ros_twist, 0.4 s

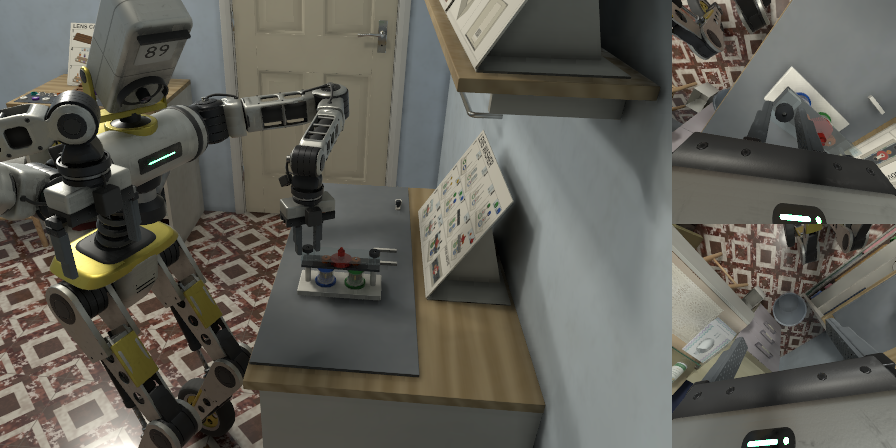R 278 -292 1080, 0 0 -100, 0 100 0, 110. L 366 151 875, 0 0 -100, 60 80 0, 32. Base. Camera 922 -746 1539, -41 76 -50, 87 49 2

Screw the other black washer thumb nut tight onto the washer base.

right_twist: {linear: {x: 0.000, y: 0.000, z: 0.000}, angular: {x: 0.00, y: 0.00, z: 0.00}}
right_gripper: {position: 0.110}
left_twist: {linear: {x: 0.000, y: 0.000, z: 0.000}, angular: {x: 0.01, y: -0.01, z: 1.92}}
left_gripper: {position: 0.032}
cmd_vel: {linear: {x: 0.000, y: 0.000}, angular: {z: 0.000}}
